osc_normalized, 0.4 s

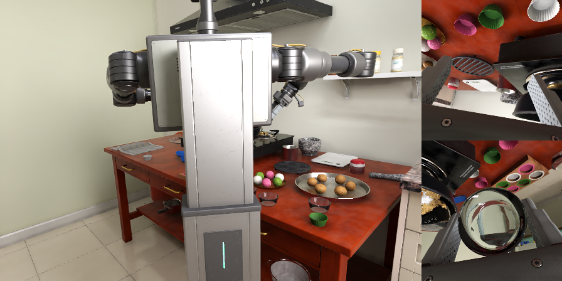R 452 -323 284, 7 65 -76, -100 4 -6, 69. L 477 -54 179, -1 -64 -77, 100 -2 0, 92. Base. Camera -813 74 451, 97 -8 -21, -9 -100 -4

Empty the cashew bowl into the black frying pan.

[-0.287, -0.542, -0.008, -0.147, -0.040, 0.038, -0.18, 0.000, 0.000, 0.000, 0.000, 0.000, 0.000, -0.67, 0.000, 0.000, 0.000]
